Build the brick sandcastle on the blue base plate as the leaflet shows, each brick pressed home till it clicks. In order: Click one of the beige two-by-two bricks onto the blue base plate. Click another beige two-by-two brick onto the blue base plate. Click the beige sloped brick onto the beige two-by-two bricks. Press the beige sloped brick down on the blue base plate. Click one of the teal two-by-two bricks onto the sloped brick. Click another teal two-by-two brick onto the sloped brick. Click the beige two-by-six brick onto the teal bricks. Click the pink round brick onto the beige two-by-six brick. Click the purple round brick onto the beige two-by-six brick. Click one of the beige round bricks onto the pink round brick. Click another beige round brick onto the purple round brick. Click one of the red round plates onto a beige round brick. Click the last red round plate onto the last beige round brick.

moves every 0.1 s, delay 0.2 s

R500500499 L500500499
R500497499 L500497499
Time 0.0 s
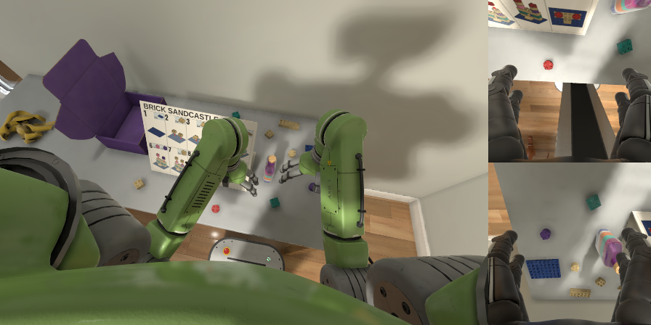C563 R548647308500600500402500518126t518426647i518574647m482574647r482426647e550612236 L490647304500600500598500482126t518574647i518426647m482426647r482574647e447611246

R500491499e500492500 L500491499e500491500
R500483499e500484500 L500484499e500484500
R500476500e500479500 L500476500e501480501
R500475500e500478500 L500474500e501478501
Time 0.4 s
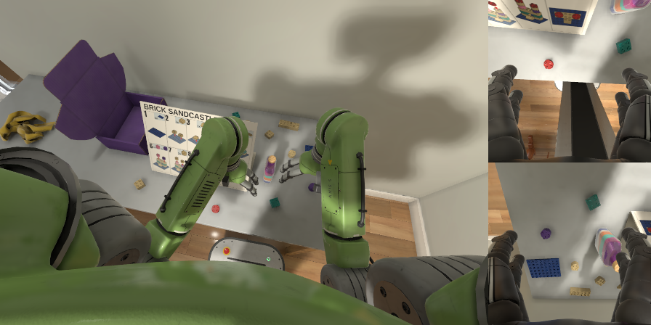C563 R548645307500600500402500518126t518426647i518574647m482574647r482426647e550611236 L490646303500600500598500482126t518574647i518426647m482426647r482574647e447610246

R500475499e500478499 L500475500e500477501
R500476499e500478499 L500477499e500477500
R500477499e500478500 L500477499e500477500
R499477500e500478500 L500477499e500477500
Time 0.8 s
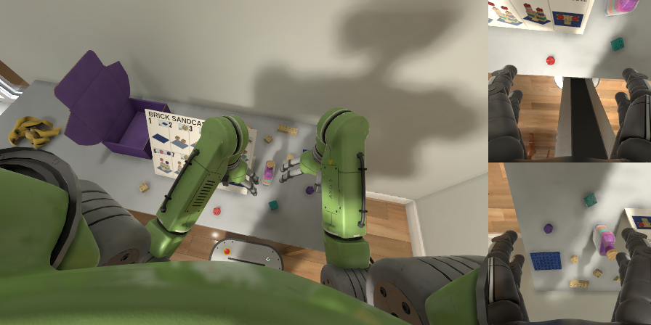C563 R548645307500600501402500518126t518426647i518574647m482574647r482426647e550611236 L490645304500600500598500482126t518574647i518426647m482426647r482574647e448610246

R499478500e500478501 L499478500e500477499
R500483499e500481500 L499483500e499480499
R500491499e500489499 L500491499e499489499
hold
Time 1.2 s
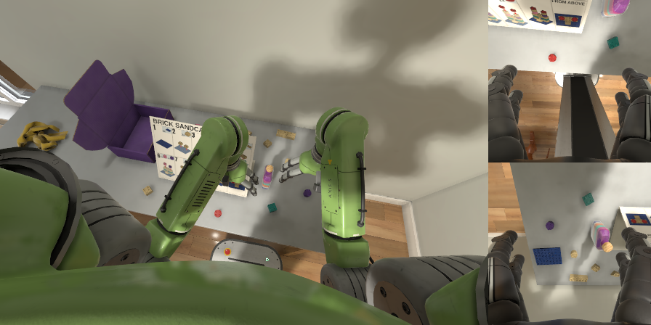C563 R548646307500600500402500518126t518426647i518574647m482574647r482426647e550611236 L490646304500600500598500482126t518574647i518426647m482426647r482574647e447610246

hold
hold
hold
Rt500504500i500496500m500496500r500504500 L501498510502498500500t500496500i500504500m500504500r500496500
Rt500509500i500491500m500491500r500509500 L504496523503495500500t500490500i500510500m500510500r500490500
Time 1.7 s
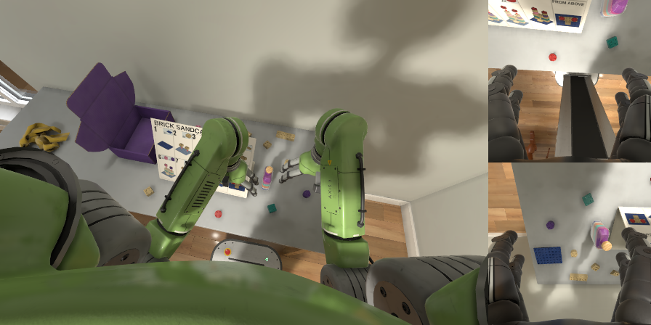C563 R548646307500600500402500518126t518426647i518574647m482574647r482426647e550611236 L490646304500600500598500482126t518574647i518426647m482426647r482574647e447611246

Rt500512500i500489500m500489500r500511500 L506495537505491499500t500488500i500512500m500512500r500488500e518508525
Rt500510500i500489500m500489500r500511500 L508494548506488499500t500490500i500511500m500511500r500489500
Rt500507500i500489500m500489500r500511500 L509493554506486500500t500493500i500511500m500511500r500489500
Rt500505500i500489500m500489500r500511500 L508493556505484500500t500495500i500511500m500511500r500489500
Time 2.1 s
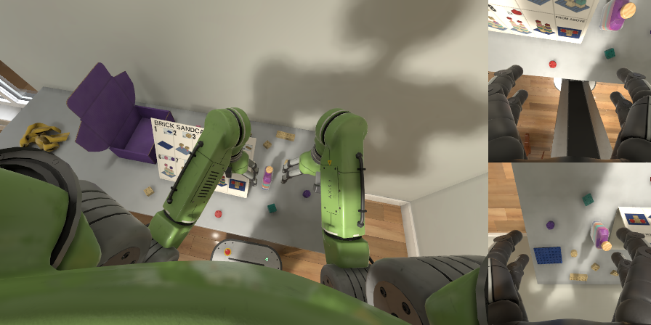C563 R548646308500600500402500518111t518437647i518563647m482563647r482437647e550611236 L492644316500600505600500491110t518563647i518437647m482437647r482563647e454613256

Rt500505500i500489500m500489500r500511500 L504493555504482500500t500495500i500511500m500511500r500489500
Rt500506500i500489500m500489500r500511500 L497493554502480500500t500494500i500511500m500511500r500489500
Rt500507500i500489500m500489500r500511500 L483493550500478499500t500493500i500511500m500511500r500489500e509488540
Rt500508500i500489500m500489500r500511500 L469493544498476498500t500492500i500511500m500511500r500489500e500486535
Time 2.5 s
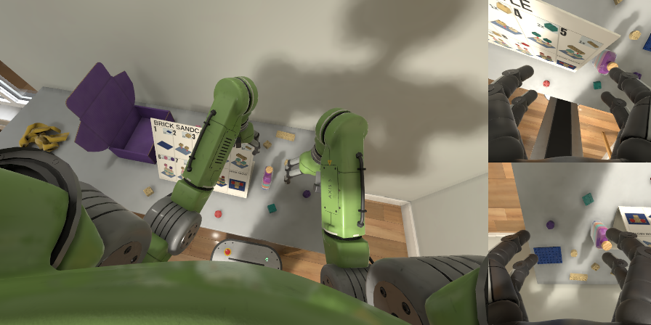C563 R548646307500600500402500518090t518444647i518551647m482551647r482449647e550611236 L494642339498600509599501516090t518556647i518450647m482450647r482550647e463611274

Rt500509500i500489500m500489500r500511500 L457495534497473497500t500491500i500512500m500512500r500488500
Rt500509500i500489500m500489500r500511500 L449496525497470497500t500491500i500511500m500511500r500489500
Rt500509500i500495500m500495500r500505500e500501501 L445497516499467499500t500491500i500505500m500505500r500495500e483492511
Rt500509500i500495500m500495500r500505500 L444497510501464501500t500491500i500504500m500504500r500496500
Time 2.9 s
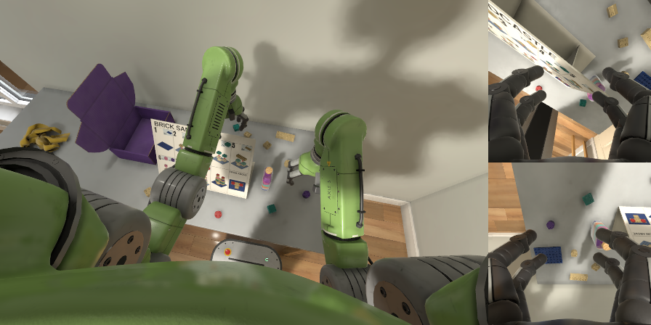C563 R548647307500600500402500518067t518454647i518538647m482538647r482462647e550612235 L481641356498600503586500551067t518546647i518463647m482463647r482537647e461607286

Rt500511500 L444498505501462501500t500493500i500501500m500501500r500499500
Rt500507499i500485497m500485497r500515497 L446498502501461501500t500492499i500515497m500515497r500485497
Rt500502500i500499500m500499500r500501500 L449498499501461501500t500498500i500502500m500502500r500498500
Rt500505499i500496499m500496499r500504499 L450499497500461502500t500496499i500505499m500505499r500495499
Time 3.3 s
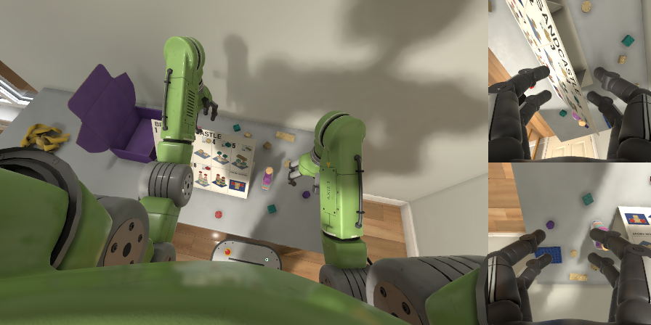C563 R548648307500600500402500518049t518466647i518532647m482532647r482468647e550613235 L457641361498600501548500588052t518535647i518468647m482468647r482532647e454607289

Rt500501500i500506501m500506501r500494501 L451500495500461502500t500498500i500494501m500494501r500506501
L453500492500460501500t500498500
L455501489500460501500
L457501487500461501500
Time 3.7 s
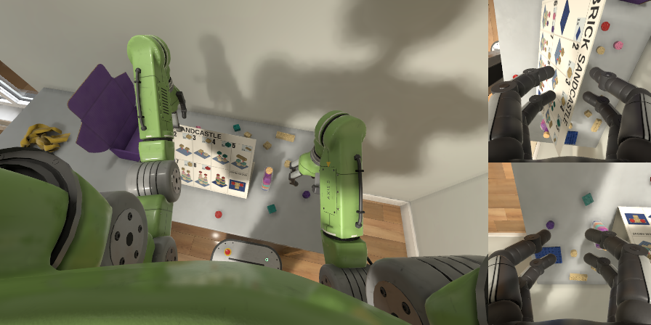C563 R548648307500600500402500518042t518470646i518528646m482528646r482472646e550613235 L436641360496600500492500600043t518531646i518472646m482472646r482528646e447606289

L458501484500461501500
L459502481500461501500
L460503478500461500500
L462503475500461500500
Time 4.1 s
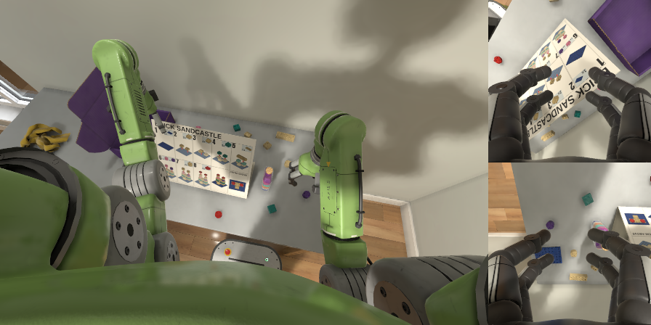C563 R548648307500600500402500518045t518469646i518531647m482531647r482469647e550613235 L417642354497600497437500578046t518531646i518469647m482469647r482531647e441606287

L464504471500460500500
L465505468500461500500
L466505464500461501500
L468505461500461501500
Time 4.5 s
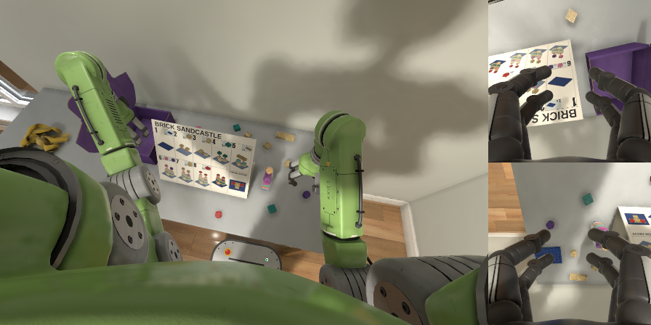C563 R548648307500600500402500518046t518469646i518531647m482531647r482469647e550613235 L401644343500600496405501530046t518531646i518469647m482469647r482531647e436607281

L470507457500461500500
L472508453500462500500
L474508451500463501500
L475508450500465501500
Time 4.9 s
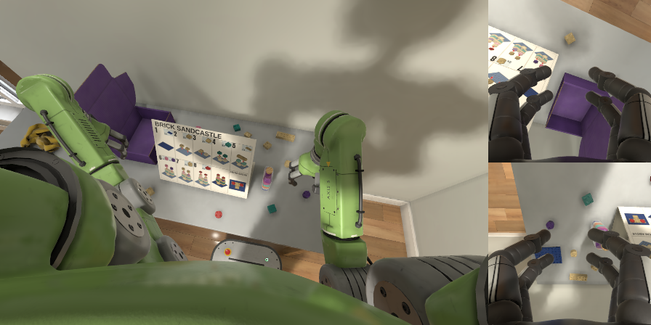C563 R548648307500600500402500518046t518469646i518531647m482531647r482469647e550613236 L387647327502600498404501473046t518531646i518469647m482469647r482531647e434611273

L477509448500469501500
R500500499 L479509447500472501500
R493502499500499500500 L481509447500474501500
R485505499501498500500 L483509447499477501500
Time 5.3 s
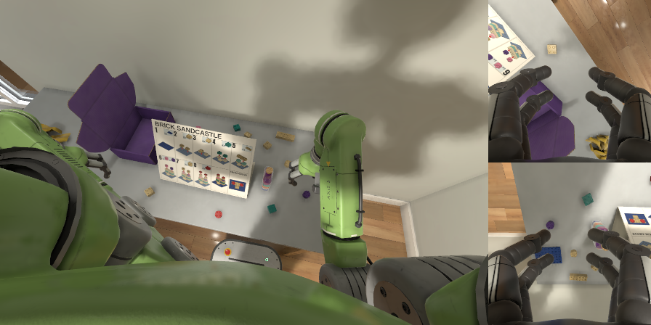C563 R548648307500600500402500518046t518469646i518531647m482531647r482469647e550613236 L376651306502600500428501430046t518531646i518469647m482469647r482531647e435616264

R473510500501494500500 L487511445499479501500
R464513501501491500500 L492512445499482501500
R460514501501487500500e498512505 L501512446499484501500
R459515501502486501500e498507504 L510513447499485500500
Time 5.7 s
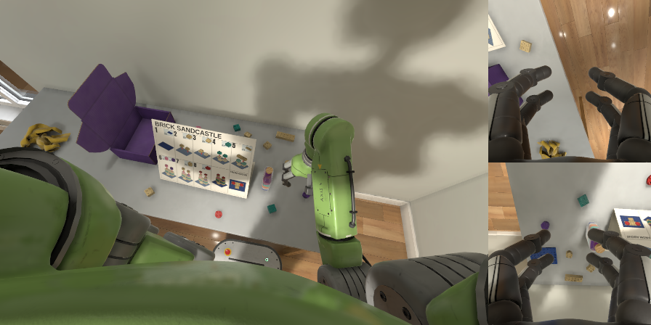C563 R540651308500600501401500512046t518469646i518531647m482531647r482469647e550617237 L370655283501600500456501410046t518531647i518469647m482469647r482531647e437621258

R463514500502488501500 L515515452500487500500
R469511500501492501500e497504505 L516517459499490500500
R478508500501496501500 L512517473499493500500
R485505500501498501500 L506515486499496500500
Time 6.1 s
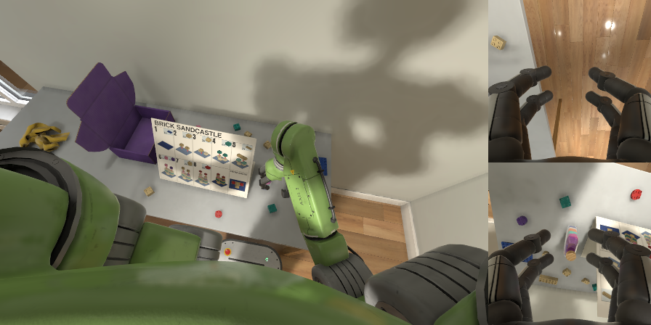C563 R523655309501600503400501494046t518469646i518531647m482531647r482469647e549618240 L373660262500600501476501403046t518531647i518469647m482469647r482531647e446625254

R493502500e499499501 L502509495499498500500
R498500500
hold
L501499499
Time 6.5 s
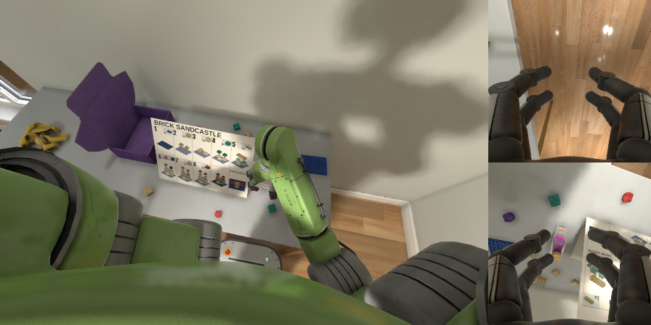C563 R517657309500600503400501491046t518469646i518531647m482531647r482469647e548618240 L375665256500600500482500402046t518531647i518469647m482469647r482531647e448628253

L501499499
hold
R501500499 L501499499
R502500499
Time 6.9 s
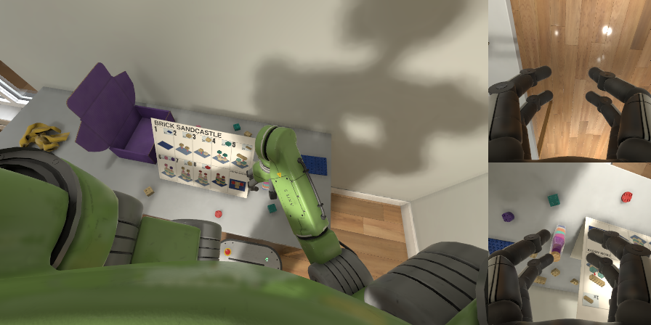C563 R517657309500600503400500492046t518469646i518531647m482531647r482469647e548618240 L375665256500600500482500402046t518531647i518469647m482469647r482531647e448628253

hold
hold
hold
B501503502
B505511507
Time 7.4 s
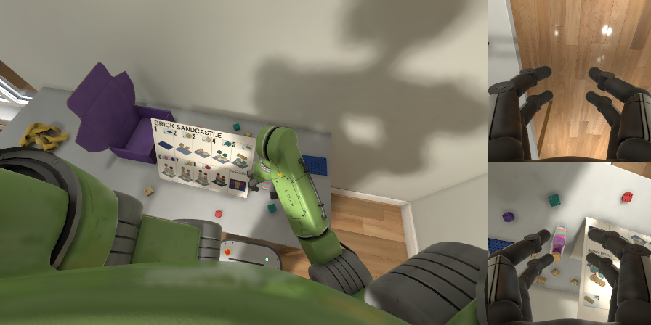C563 R518657309500600503400500492046t518469646i518531647m482531647r482469647e548618240 L375665256500600500482500402046t518531647i518469647m482469647r482531647e448628253

B511522514
B517533521
B521543527
B524551531
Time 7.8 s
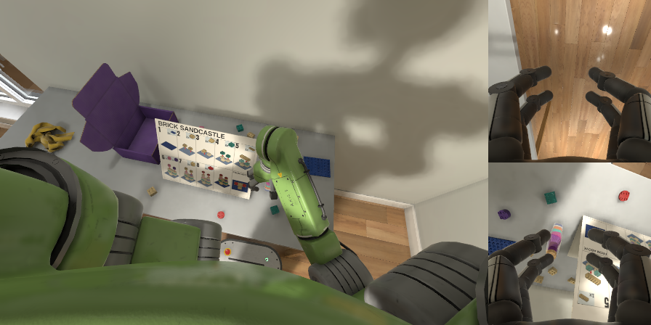C563 R517657310499600504400499492046t518469646i518531647m482531647r482469647e543619244 L374664257499600500482500402046t518531647i518469647m482469647r482531647e443628256

B526555534
B527556535
B526555534
B524551532
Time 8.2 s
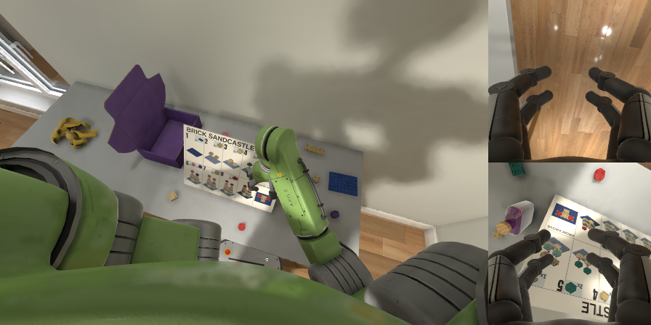C563 R518657308500600503400500491046t518469646i518531647m482531647r482469647e546618242 L375665256500600500482500402046t518531647i518469647m482469647r482531647e445628254

B521544528
B517535522
B512525515
B506513508
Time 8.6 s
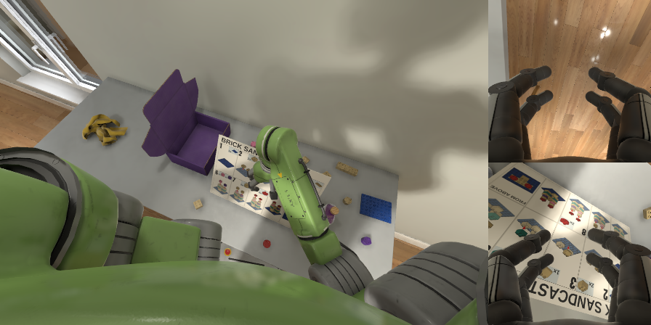C563 R518657308500600503400500492046t518469646i518531647m482531647r482469647e548618240 L376665256500600500482500402046t518531647i518469647m482469647r482531647e448628253

hold
hold
hold
hold
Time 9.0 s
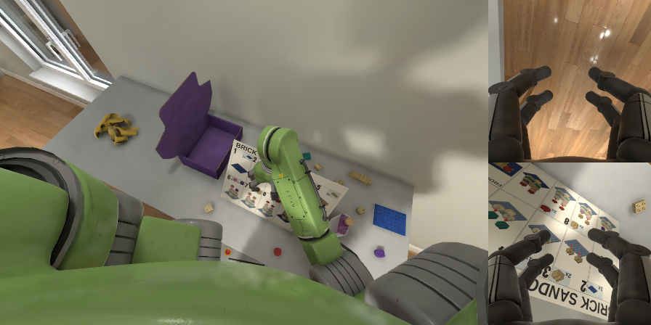C563 R519657308500600503400500492046t518469646i518531647m482531647r482469647e550618238 L377665255500600500482500402046t518531647i518469647m482469647r482531647e450628252

hold
hold
hold
hold
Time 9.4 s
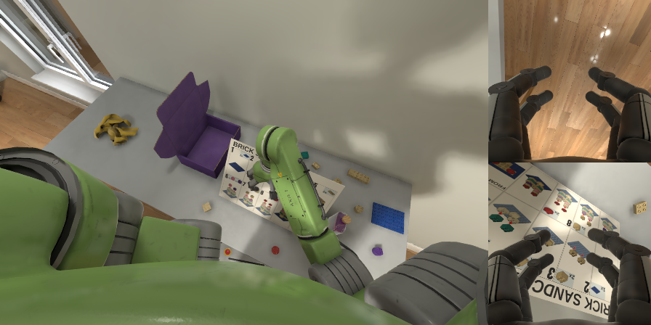C563 R518657309500600503400500492046t518469646i518531647m482531647r482469647e548618240 L375665256500600500482500402046t518531647i518469647m482469647r482531647e447628254

hold
hold
R492503499
R479506499500499500500
